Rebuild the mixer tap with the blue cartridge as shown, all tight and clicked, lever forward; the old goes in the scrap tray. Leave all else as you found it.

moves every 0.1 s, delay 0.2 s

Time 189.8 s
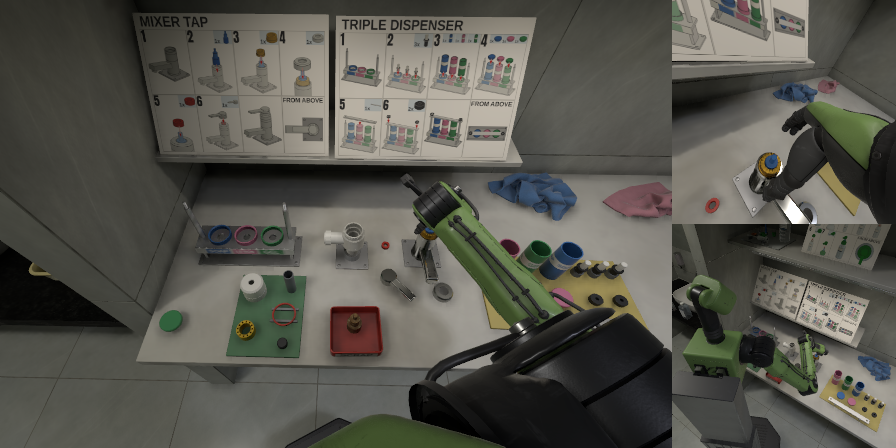C553 R561663369490597522586498550084t515498624i524595625m506599625r490540566e581624281 E475553

R508533457490480492500m500495500
R508534460490482494500t500506500i500499500m500499500
R509534467491486496500t501513499i499496500m500496499r500501498
R508531477494489498500t500502500i500498500m500498500r500501500
R505524487497492500500t500496500i500500499r500500501
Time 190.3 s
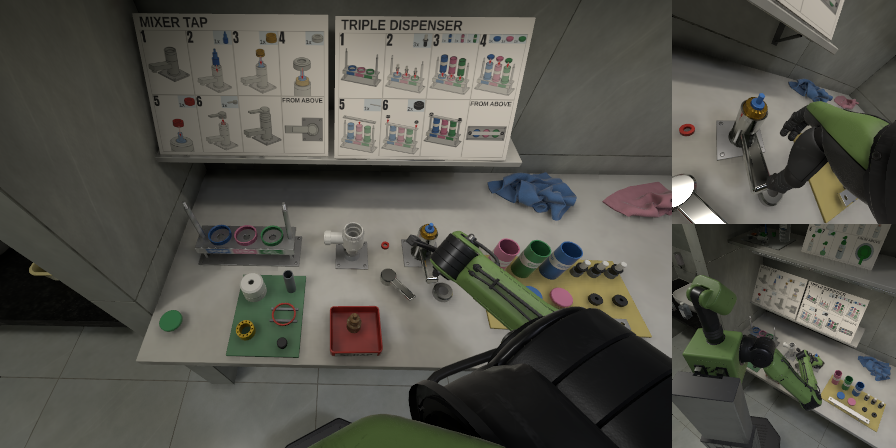C553 R567679349499600506563496577065t515508625i524587625m506588625r490540566e592620265 E475553

R503513494i500502500
hold
hold
hold
hold
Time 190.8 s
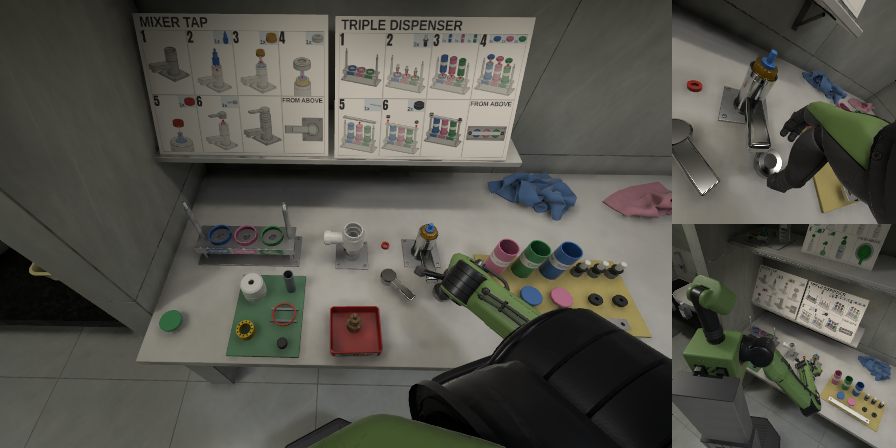C553 R570689342500600500553500585064t515508624i524587625m506586625r490540566e593619260 E475553

hold
R499500501
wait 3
R500505500500496500500
R500511500500491500500
R500517499500489500500
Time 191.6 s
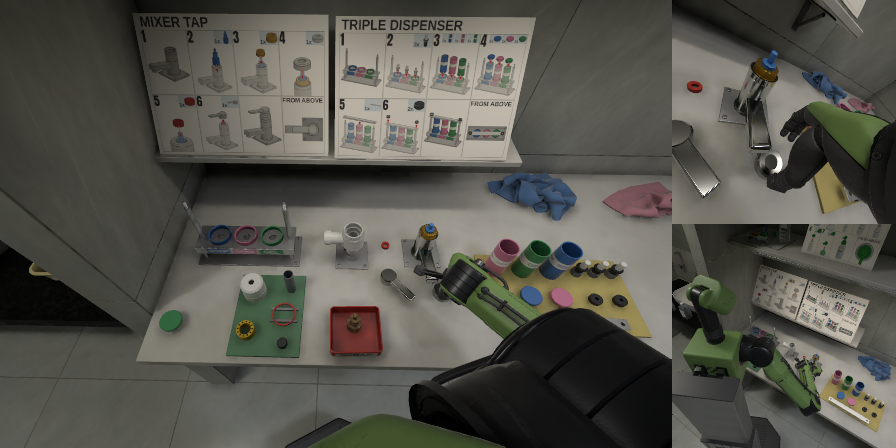C553 R569689342500600500554500584064t515508624i524587625m506586625r490540566e593619260 E475553

R499520499500488500500
R499518499500490500500
R500513500500494500500
R500507500500497500500
hold
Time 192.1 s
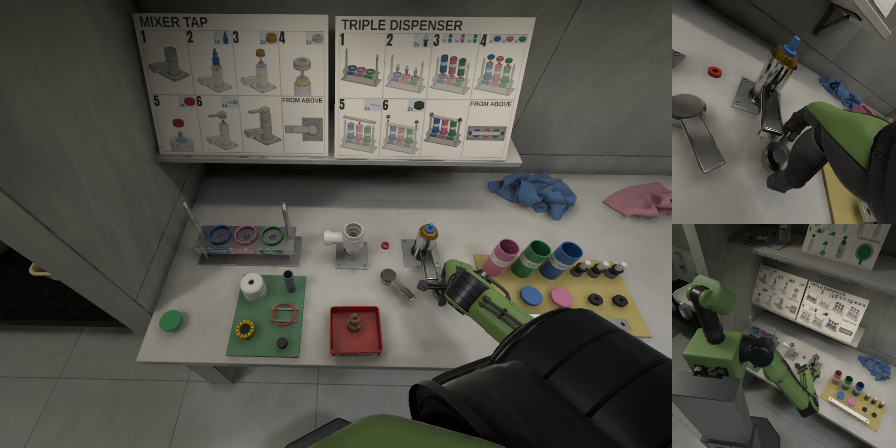C553 R569697342501600500538500593064t515508624i523587625m506586625r490540566e591621258 E475553

hold
hold
Rt500509500i500492500m500492500
Rt500512500i500488500m500488500
Rt500512500i500488500m500488500
Rt501500500i500499500m500499500
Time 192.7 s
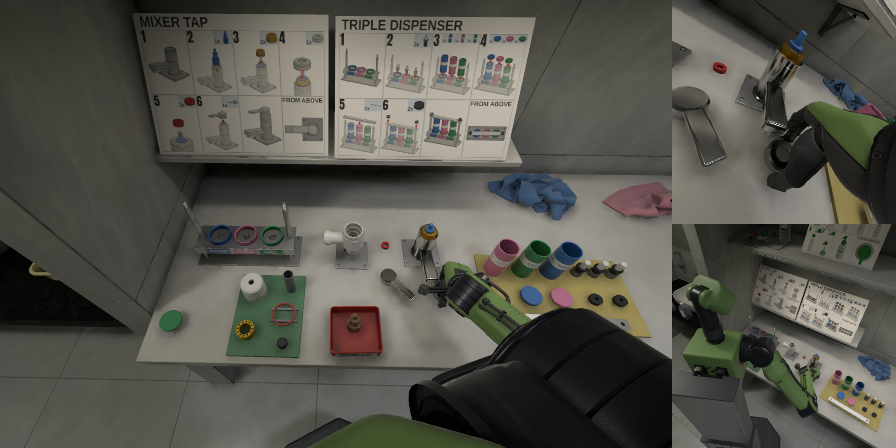C553 R569699342500600500535500594050t515514625i524580625m506579625r490540566e591622257 E475553

Rt501517497i499493499m500494498r500500498
Rt503536489i498484496m499485494r500500497
Rt505547481i498476494m499478492
Rt505544482r500500497
R500497500500501500500t505546481i498473493m500475492r500500497
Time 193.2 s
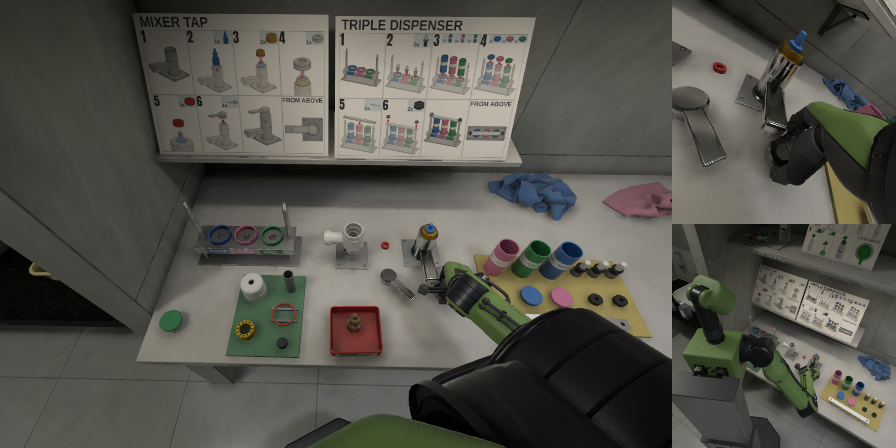C553 R569699342501600500535500594042t515519624i523577625m506576625r490540564e591622257 E475553

R500493500500503500500
R500489500500505500500t504543482i497475493m500477492r500500497
R499486500500507500500t504539485i497479494m499480493
R499484500500508500500t503534489i497482496m499483495r500501497
R500484500500509500500t502530491i497484497m500485495
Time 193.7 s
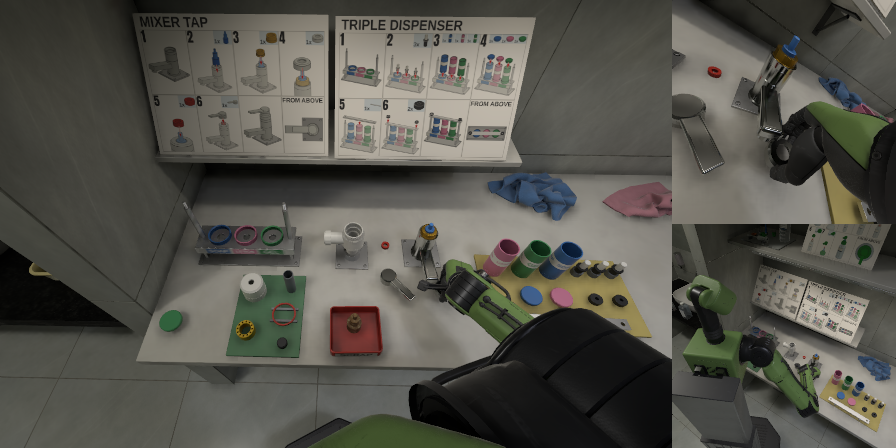C553 R569695342500600500540500592041t515519624i525576625m506575625r490540560e592621258 E475553

R500488500500507500500t502528492i498485497m500486496r500501498
Rt502526493r500501498
Ri498485497m500487496r500501499
Rt502528492i498484497m500486496r500502499
Rt503532491i498483496m500484495
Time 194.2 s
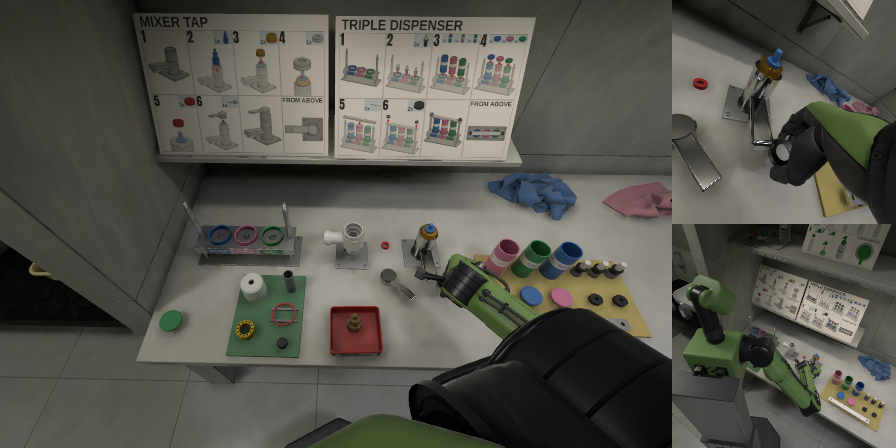C553 R569690342500600500550500587042t515519624i524576625m506575625r490543556e593619259 E475553

R500496499500503500500t503535489i498481496m500482495
R501490498499507499500t503537488i497480495m500482494
R500478500498511497500
R497463505499513495500t503536488
R493452513501512494500
R491448521502509495500
R489452531504508497500
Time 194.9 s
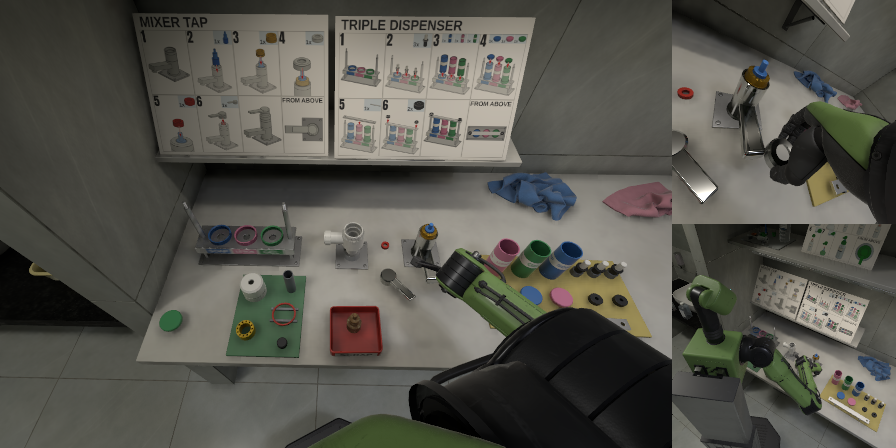C553 R569681343504600498561499579042t515519624i524576625m507575625r490544556e593619262 E475553

R487460541505507500500
R486474548503507504500
R485490551501506506500t504535489i498481496
R488505542498504506500
R494518525497500504500
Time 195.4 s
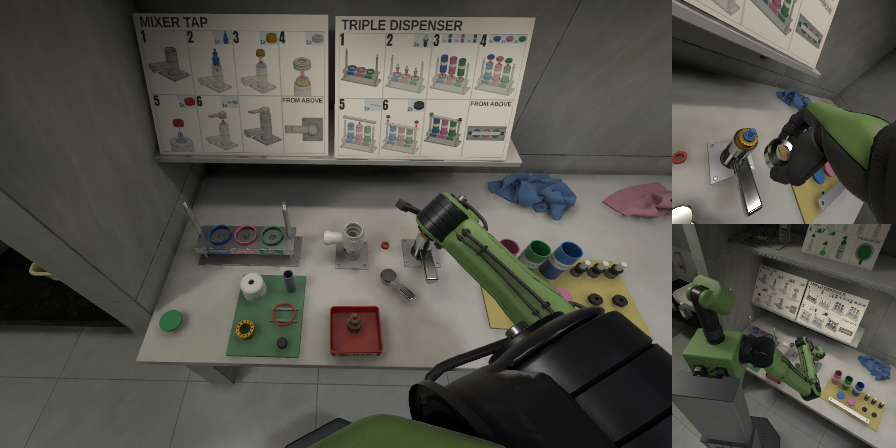C553 R563659360506600503572493569042t515519624i523576625m507575625r490544556e584622280 E475553

R499523509498496501500
R501522501499494500500
R501519499500494500500t504544483i498476494m499478492
R500516499501494500500t505547480i498475493m499477491
R499511500501496500500i497474493
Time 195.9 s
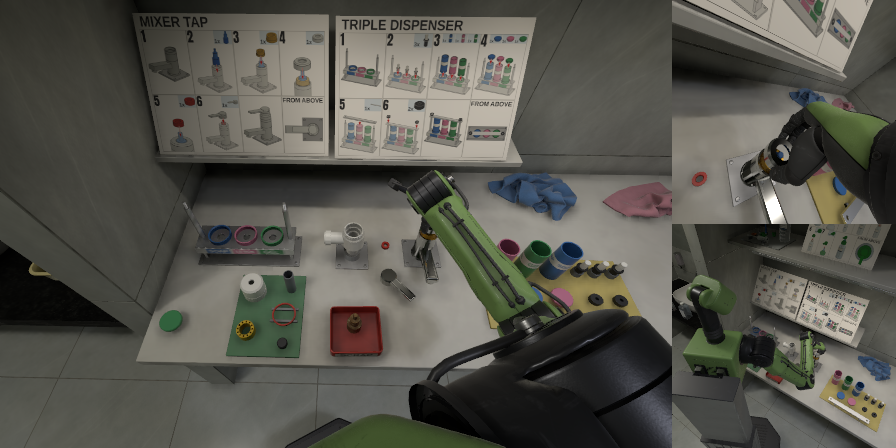C553 R560667372500600499572500570042t515519624i523576625m507575625r490544556e573626288 E475553

R500505500500498500500m499476491
hold
R500500499
Rt505545481i498475493m500477491
R500502500500499500500t504543483i498476494m500478492
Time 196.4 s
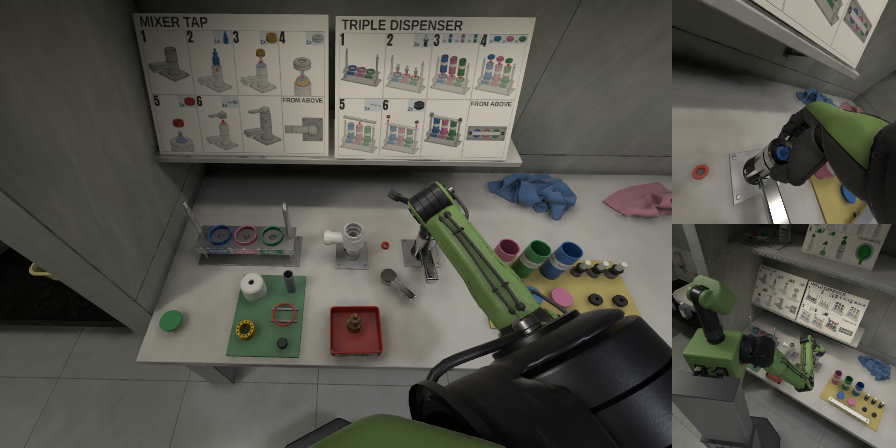C553 R560672372500600499567500574041t515519624i524576625m506575625r490544556e574627286 E475553

R500507500500497500500
R500511500500496500500t504541484i496477494m499479492
R500514499500496500500
R500515499499497500500
R501515499t505542484
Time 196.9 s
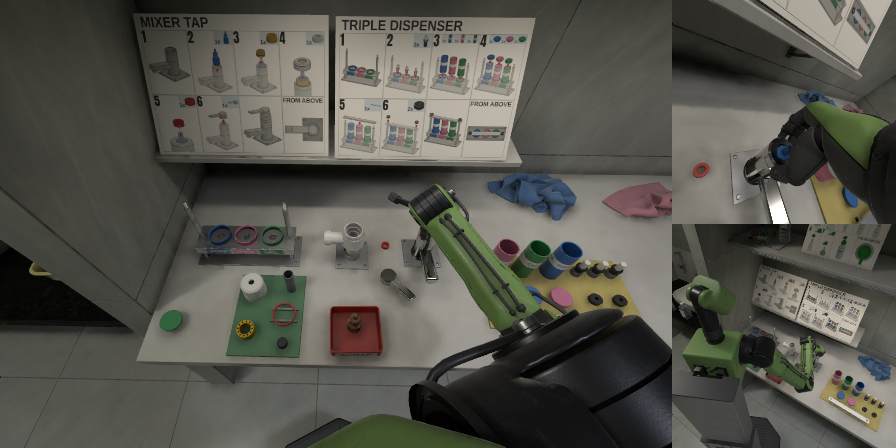C553 R560673373500600500565499576041t515519624i524575625m506575625r490544556e574627286 E475553

Rt505545481i498476493m501477492
Rt505546480i498475493
hold
hold
R500506500499502501500
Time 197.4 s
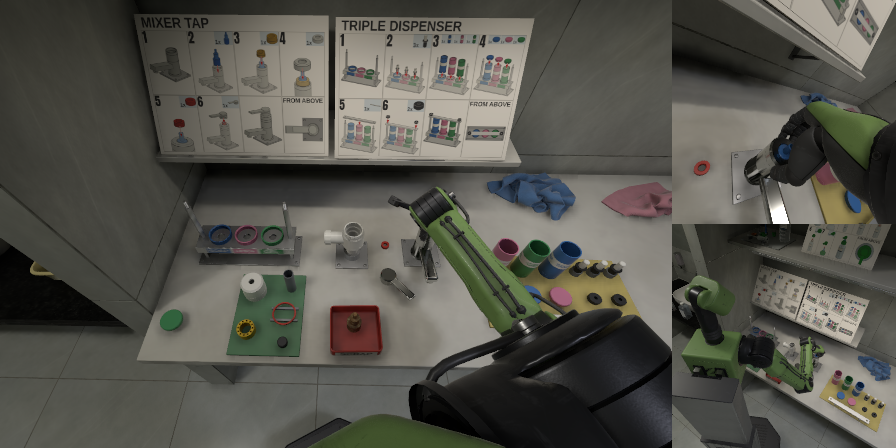C553 R560674374501600501563499578041t515519624i524575625m506575624r490544556e574627286 E475553

R500500500499504501500
R500497500498505500500
R500495500499504500500
R499495499t506546482i496477494m499478493
R500495499t507544483i496479494m499479493
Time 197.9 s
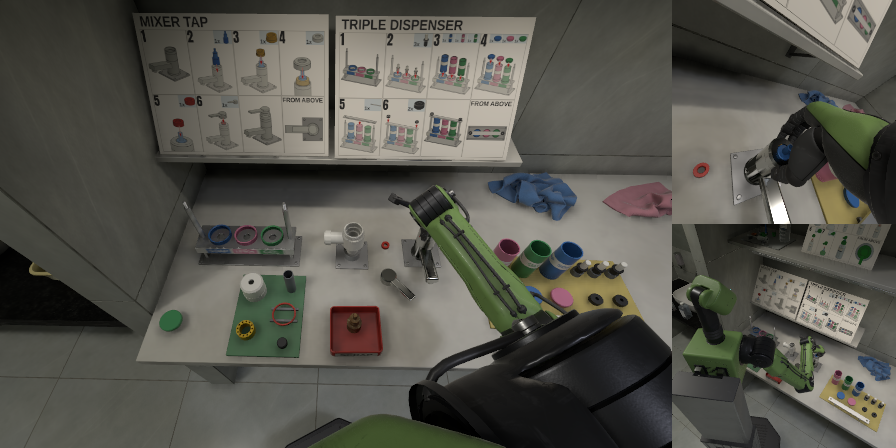C553 R560673372500600500566500575041t514519624i525575625m507575624r490544556e574627285 E475553

Rt506542484i496479495
Rt506541485i496480495m499480494
Rt505539486m499481494
R499498500500500500500t505538487i497481495m499482494
R499500499500499500500t503530492i498486497m500486496
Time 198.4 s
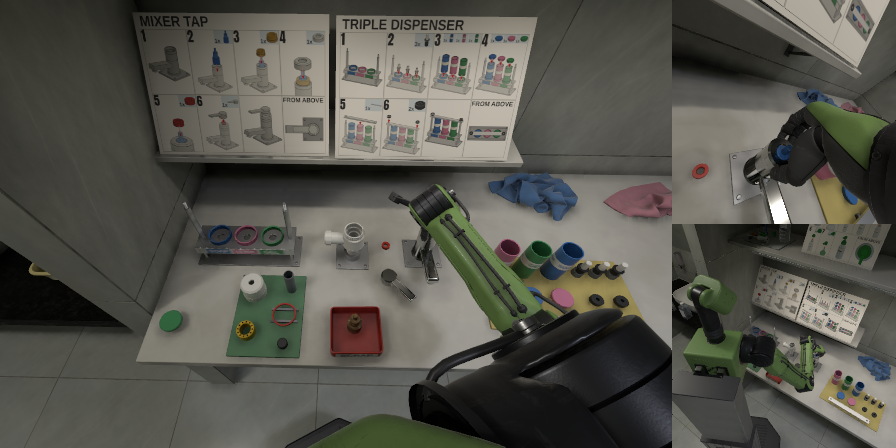C553 R560673372500600500567500574041t515519624i525575625m506575625r490544556e574626284 E475553

Rt501511498i499495499m500495499
Rt499499500i500501500m500501500
R499499500t499498500i500502500m500502500
Rt499498499i500503500m500503500
Rt499497499i500504500m500504500
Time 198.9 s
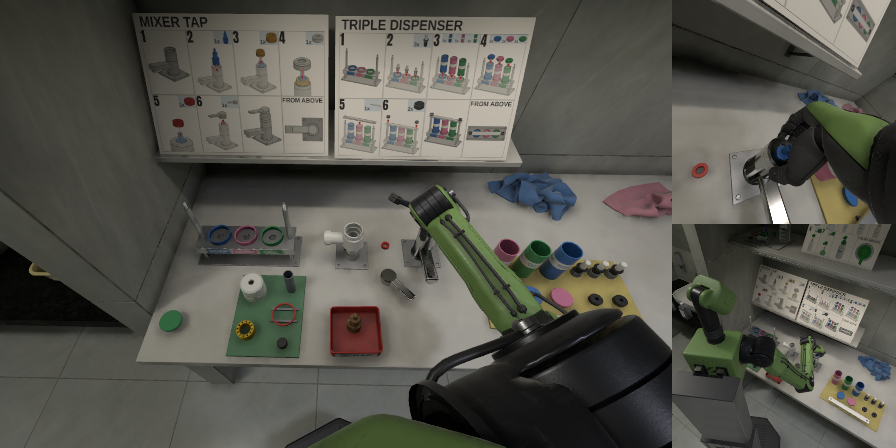C553 R560673372500600500566500575045t516516624i525576625m506576625r490544556e574627285 E475553

Rt500489499i499511500m500512500r500498504
Rt500488500i499511500m500512500r500497506
Rt500492501i499506500m500507500r500498507
Rt500498501r500499506
hold
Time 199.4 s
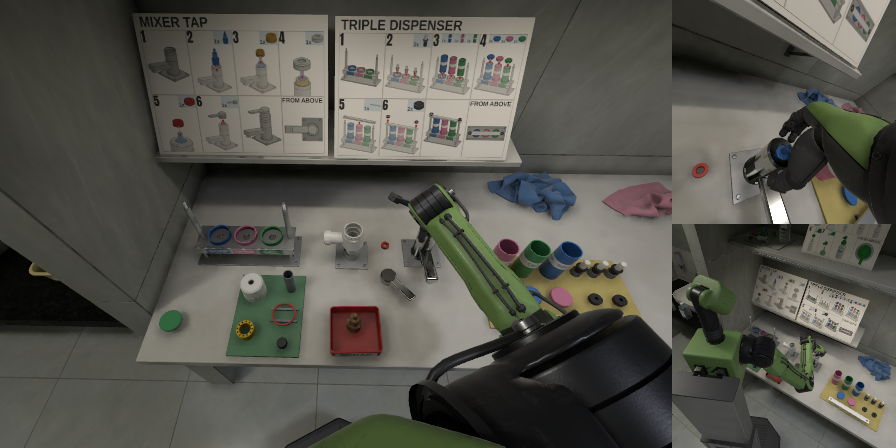C553 R560673372500600500566500575065t515507624i525587625m506587625r490541559e574627285 E475553

Rr500500503
Rt500501500
Rr500500501
hold
R500499500
R500491500500504500500
R499481500500507500500
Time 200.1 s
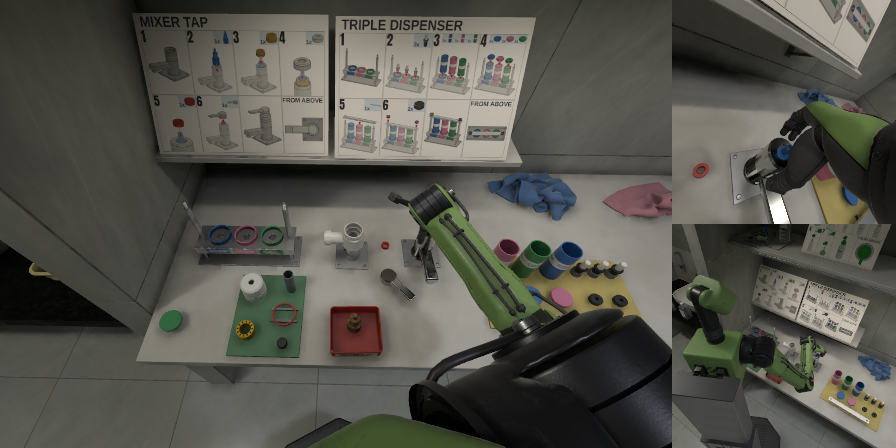C553 R560673372500600500566500575068t515505625i524588625m506588625r490541566e574627285 E475553

R498476500500505499500
R496479502500500498500
R489492506500488498500
R480508510500477497500
R470526509499473499500
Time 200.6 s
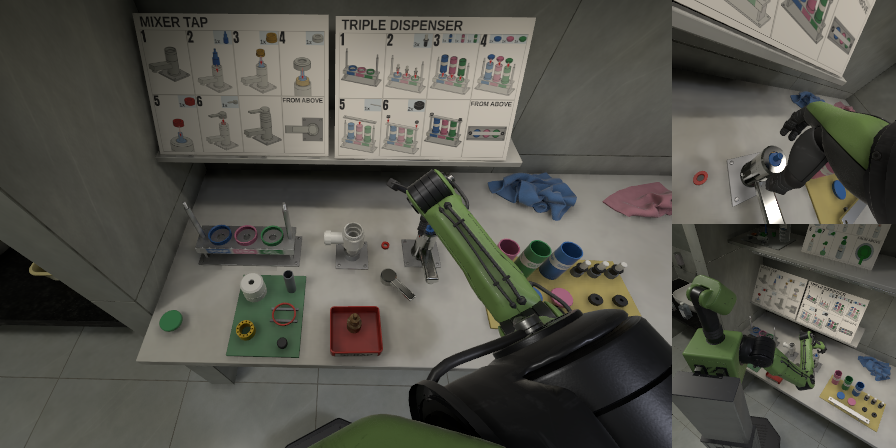C553 R559664373501600500569499572068t515505625i524588625m506588625r490541566e574625288 E475553

R462538506498475501500t500504500i499496500m500496500
R461544504498479503500t500511500i499488500m500488500
R463543504499482503500t500511500i500488500m500488500
R471536504501485502500t500511500i500488500m500488500
R480526504502488501500t500510500i500495500
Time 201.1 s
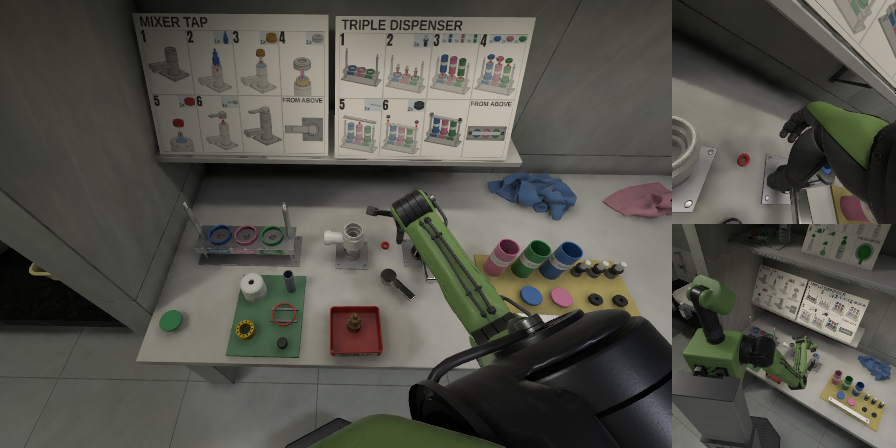C553 R542680377501600498533501594054t515512625i523580626m506581625r490541566e564631286 E475553

R490514502t500508500i500495500m500495500
R496505501501498501500t500503500i500496500m501496500
Rt500502500i500497500m500498500
Rt501513497i499493498m500493498r500500498
R500501500t500504499i500497500m500498500r500499500
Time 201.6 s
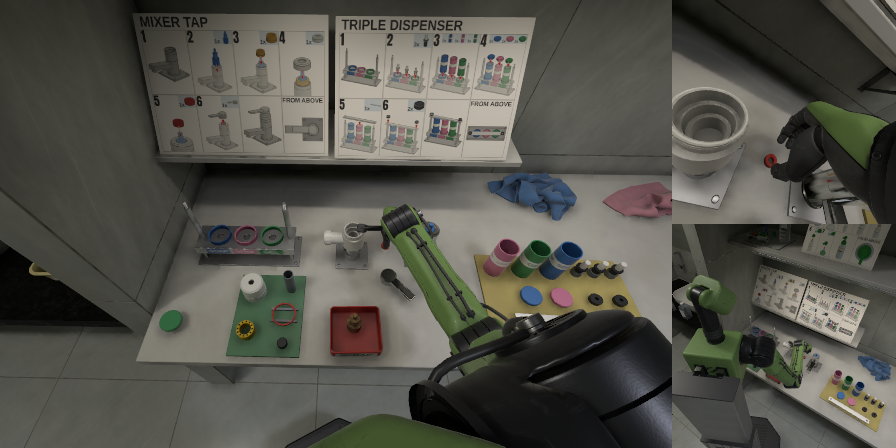C553 R535689378500600500519500598032t515523625i524570626m506570625r490541566e557634285 E475553

R500507501500499500500t500499500i500501500m500501500
R501513502t499494501m500503501r500500501
R501517502500498500500
R501518502500498500500
R500516501500498500500
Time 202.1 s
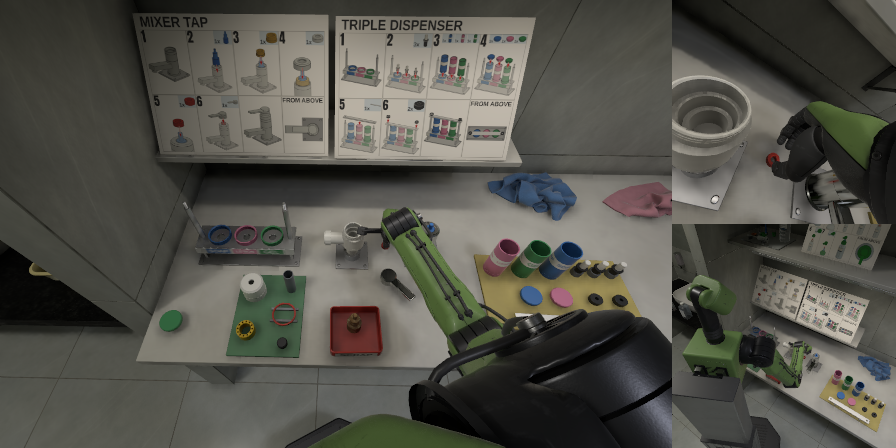C553 R535693379500600500518500598028t515526624i523569625m506569625r490540566e556634285 E475553

R500512500
R500507500
hold
hold
R501501500
